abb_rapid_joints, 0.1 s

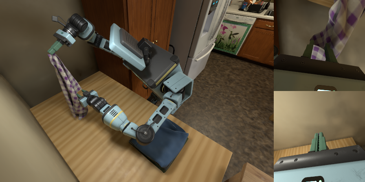R joints 155 30 -70 82 72 -78 39, 630 -136 1325, 87 24 -43, 27 -96 0, 2. L joints 108 22 -72 96 -97 21 -5, 582 -119 1017, 30 -94 -13, 95 31 -1, 34. Torso joints 318. Base. Camera 609 633 1644, -38 -61 -69, -84 55 -2
T_ROB_R: MoveAbsJ [155.0,30.0,-70.3,81.9,72.4,-78.3,39.4], vmax, fine, tool0;
T_ROB_R: g_MoveTo 1.8;
T_ROB_L: MoveAbsJ [108.4,21.9,-72.0,95.9,-97.2,21.2,-4.8], vmax, fine, tool0;
T_ROB_L: g_MoveTo 34.5;
Set_torso [317.6];
Set_base [0.0,0.0,0.0];

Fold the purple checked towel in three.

T_ROB_R: g_MoveTo 2.9;
Set_base [-0.1,0.1,0.0];
